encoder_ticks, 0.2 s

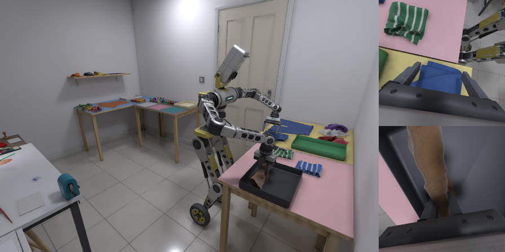R joints 73 45 -92 86 -102 76 -44, 484 -242 807, 1 0 -100, 100 -6 1, 27. L joints 11 83 -32 109 110 -62 -79, 335 310 850, 1 -55 -84, -100 -2 0, 100. Torso joints 402. Base. Camera 762 -1213 1429, -61 71 -34, 76 65 -2
2879,2556,1006,3027,890,2909,1552,27,2171,2993,1687,3290,3304,1338,1154,100,402,0,0,2048

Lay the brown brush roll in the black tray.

2869,2568,1002,3051,881,2901,1567,22,2171,2993,1687,3291,3304,1338,1154,100,402,0,0,2048
